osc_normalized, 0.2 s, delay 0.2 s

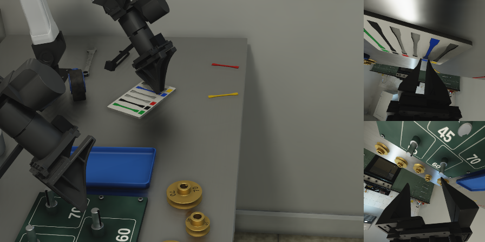R 310 -295 125, 63 4 -77, -55 73 -41, 75. L 356 268 20, 54 -33 -78, 44 89 -8, 15. Camera 607 -1021 762, -13 83 -54, 99 12 -4

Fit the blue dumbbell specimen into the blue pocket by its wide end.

[0.000, 0.000, 0.000, 0.000, 0.000, 0.000, -1.00, 0.038, 0.025, 0.235, 0.008, -0.077, 0.005, -0.14]
